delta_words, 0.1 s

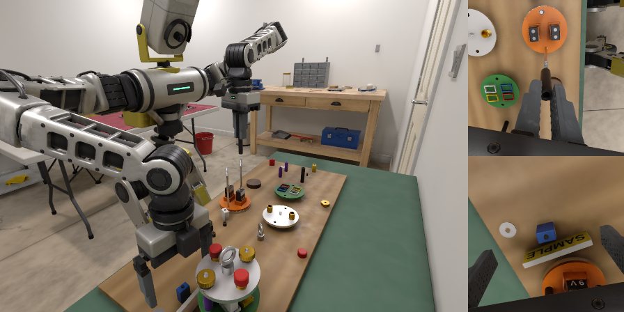R -102 353 323, 0 100 0, 67 0 74, 110. L 14 194 670, 0 100 0, -64 0 76, 11. Base. Camera 424, -1 36 93, 100 2 0

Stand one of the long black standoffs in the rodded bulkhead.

R right 0 L down 12 away 1 close 11 B500500500
